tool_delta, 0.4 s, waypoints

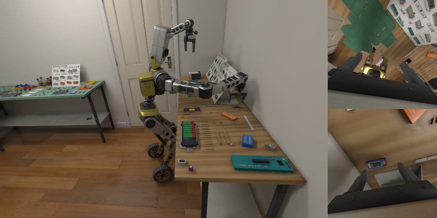R 504 554 1101, 2 97 26, -99 -1 12, 84. L 209 204 1472, 0 100 0, 44 0 -90, 110. Base. Camera 612, -4 46 89, 100 9 0

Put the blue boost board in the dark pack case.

R497479544500500500500 B500500500
